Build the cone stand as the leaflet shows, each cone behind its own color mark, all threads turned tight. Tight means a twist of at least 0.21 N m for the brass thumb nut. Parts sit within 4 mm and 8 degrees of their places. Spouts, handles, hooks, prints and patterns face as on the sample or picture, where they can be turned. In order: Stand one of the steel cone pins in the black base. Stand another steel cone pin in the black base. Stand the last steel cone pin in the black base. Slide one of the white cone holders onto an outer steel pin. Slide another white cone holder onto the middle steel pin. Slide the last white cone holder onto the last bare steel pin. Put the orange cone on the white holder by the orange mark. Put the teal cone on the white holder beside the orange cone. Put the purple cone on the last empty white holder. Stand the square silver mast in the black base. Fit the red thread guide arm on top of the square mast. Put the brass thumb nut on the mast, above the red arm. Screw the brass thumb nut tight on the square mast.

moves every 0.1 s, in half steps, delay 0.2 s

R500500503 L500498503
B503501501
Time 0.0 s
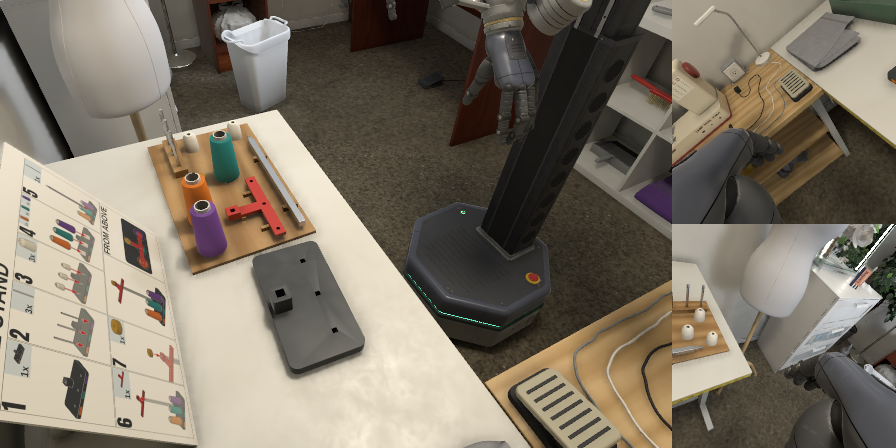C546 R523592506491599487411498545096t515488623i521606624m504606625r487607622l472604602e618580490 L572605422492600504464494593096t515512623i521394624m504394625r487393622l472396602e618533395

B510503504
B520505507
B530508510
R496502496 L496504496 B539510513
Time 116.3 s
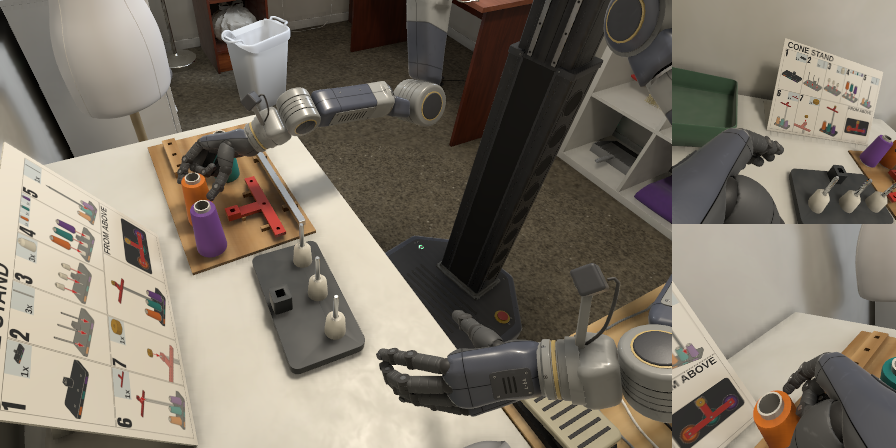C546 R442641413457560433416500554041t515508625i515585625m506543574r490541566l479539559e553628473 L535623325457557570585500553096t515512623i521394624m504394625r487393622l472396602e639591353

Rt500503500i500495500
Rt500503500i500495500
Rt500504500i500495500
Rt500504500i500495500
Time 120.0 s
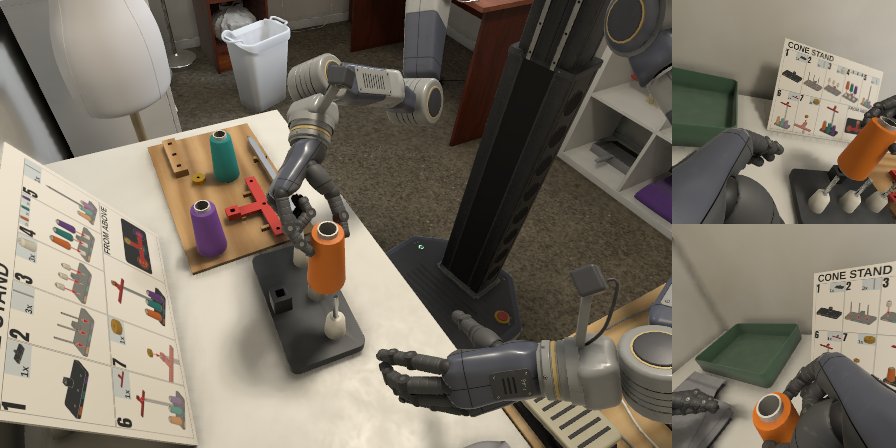C546 R504610352550560438422500438027t514517624i514572625m507545563r490543556l478541551e546616453 L535623325457557570585500553096t515512623i521394624m504394625r487393622l472396602e639591353

hold
hold
R499520504496500499500
R497544503494500498500
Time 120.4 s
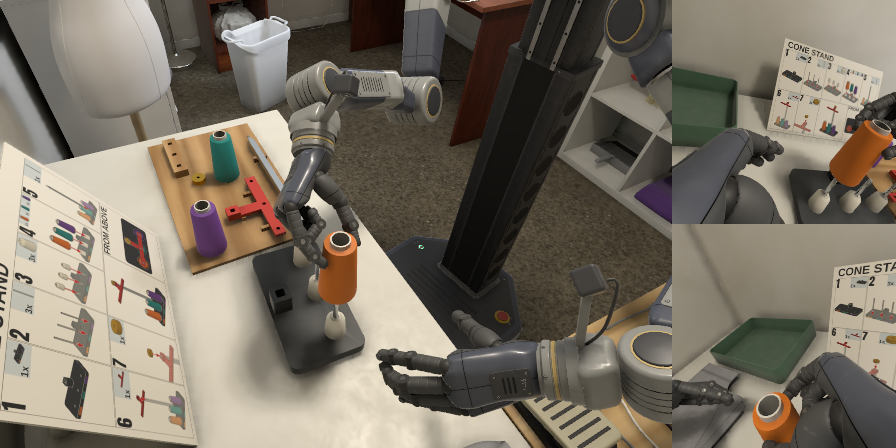C546 R507611350554560441426500433027t514517624i514572625m507545563r490543556l478541551e545615451 L535623325457557570585500553096t515512623i521394624m504394625r487393622l472396602e639591353

R497560503
R499564504
R502564504
R502556504
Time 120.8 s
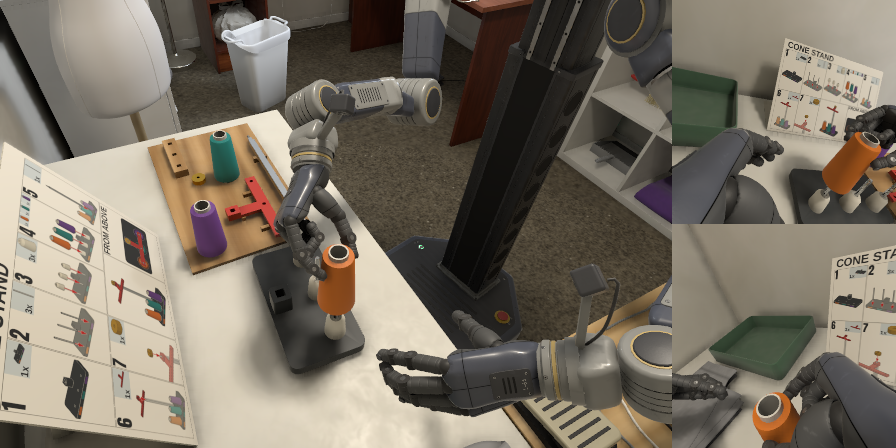C546 R507619350554558440426500433027t514517624i514572625m507545563r490543556l478541551e546617454 L535623325457557570585500553096t515512623i521394624m504394625r487393622l472396602e639591353

R500548503
R499544504
R500534503
R500522503
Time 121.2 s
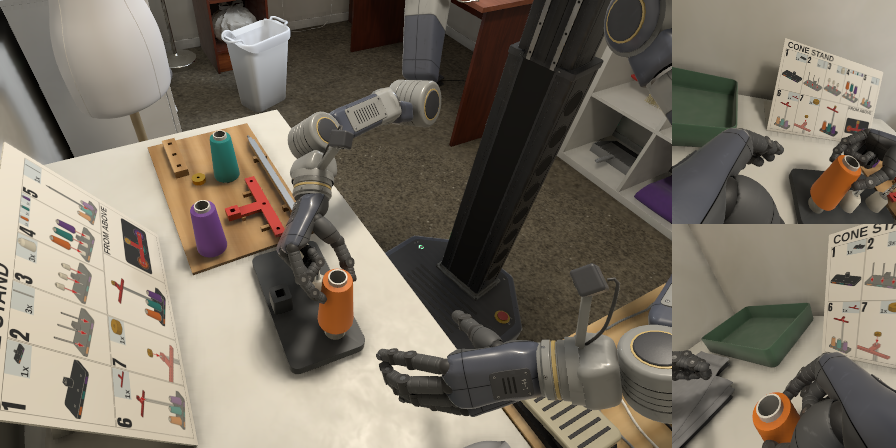C546 R507632350554558440426500433027t514517624i514572625m507545563r490543556l478541551e547620458 L535623325457557570585500553096t515512623i521394624m504394625r487393622l472396602e639591353

R500510503
hold
hold
Rt501516498i503485497
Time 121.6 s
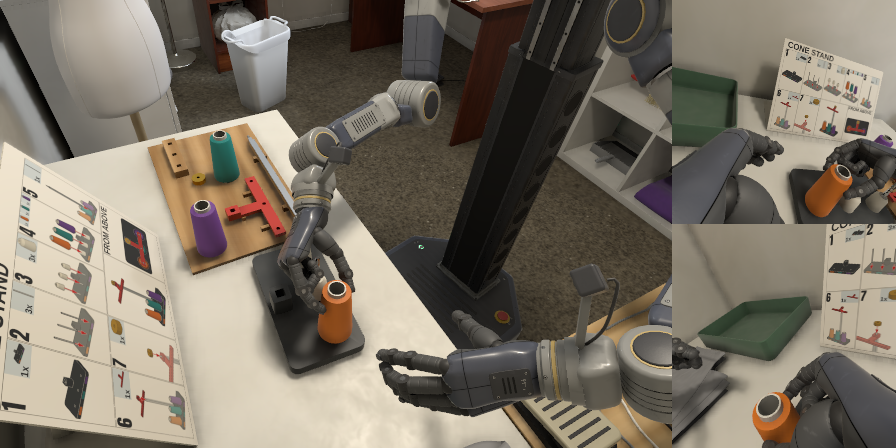C546 R507638350554558439426500433027t514517624i514572625m507545563r490543556l478541551e547621459 L535623325457557570585500553096t515512623i521394624m504394625r487393622l472396602e639591353

Rt500505499i501495499
Rt500499500i500501500
Rt500498500i499502500
Rt500497500i500503500
Rt500496500i500503500
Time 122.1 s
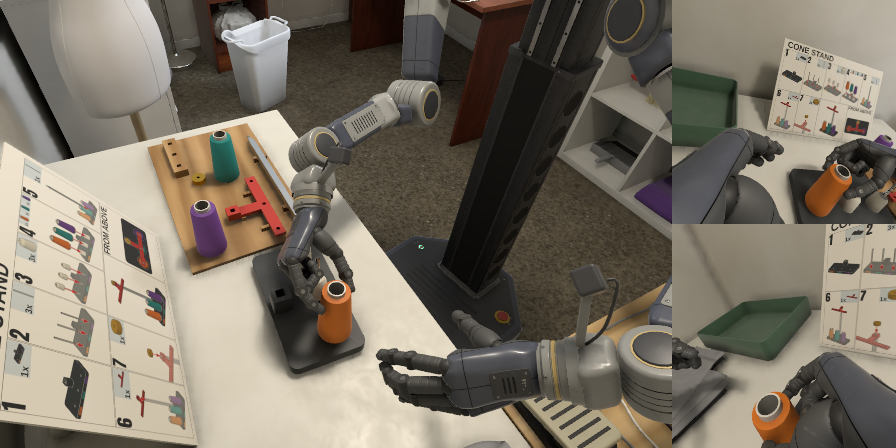C546 R507638350554558440426500433029t514516624i515574625m507545563r490543556l478541551e547621459 L535623325457557570585500553096t515512623i521394624m504394625r487393622l472396602e639591353

Rt500493500i500509500m500499505r500500503l500499501
Rt500496500i500508500m500498507r500499504l500498505
Rm500498507r500498507l500499504
Rm500500506r500499504
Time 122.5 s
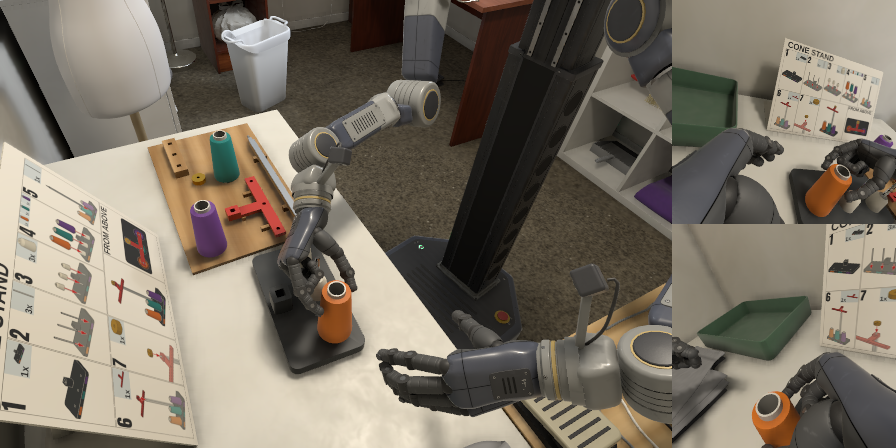C546 R507638350554558440426500433034t514512624i514577625m507545563r490543556l478541551e547621459 L535623325457557570585500553096t515512623i521394624m504394625r487393622l472396602e639591353

R498494506t501500500m500500504r500501503l501500502
R487474521500502500500r500500502
R474452541500506500500m500500501r500500502l500500502
R463444563501512499500l500500502
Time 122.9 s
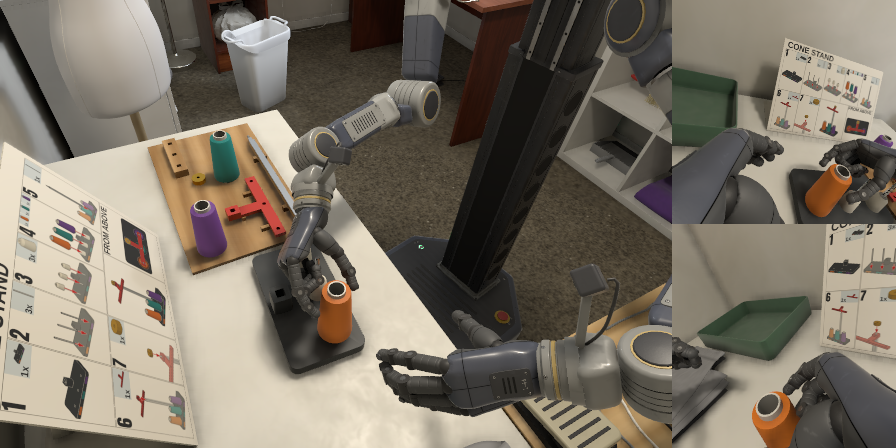C546 R507638350554558440426500433040t515509624i514584625m507544573r490541563l478540556e547621459 L535623325457557570585500553096t515512623i521394624m504394625r487393622l472396602e639591353

R458450581501520499500t500499500i501502500m500500501r500499501
R456464592501524501500r500499501e516520536
R457478598503528500500r500499501l500500501e520522541
R457490598503532500500e517524547
